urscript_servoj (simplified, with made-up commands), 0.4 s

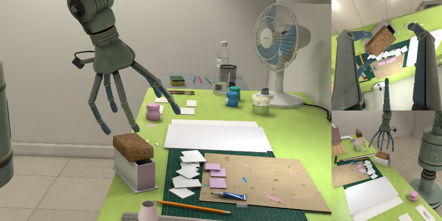R joints 63 12 11 24 3 13 -59, 289 -455 156, 35 -7 -93, 87 -35 35, 176, tips 0 -73 191, 93 -30 191, 61 84 190, -61 84 190, -49 -16 191. Torso joints 113. Camera -274 -1178 455, 64 71 -29, 74 -67 2
servoj([1.1041, 0.2134, 0.1916, 0.4127, 0.0499, 0.2222, -1.0238])
rq_move(9)
set_thumb([0.000, -0.073, 0.191])
set_index([0.093, -0.030, 0.191])
set_middle([0.061, 0.084, 0.190])
set_ring([-0.061, 0.084, 0.190])
set_little([-0.049, -0.016, 0.191])
set_torso([0.113])

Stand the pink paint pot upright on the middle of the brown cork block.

servoj([1.0758, 0.2033, 0.1892, 0.4284, 0.0519, 0.2068, -1.0273])
rq_move(25)
set_thumb([0.000, -0.075, 0.191])
set_index([0.085, -0.027, 0.191])
set_middle([0.054, 0.074, 0.192])
set_ring([-0.054, 0.074, 0.192])
set_little([-0.044, -0.014, 0.191])
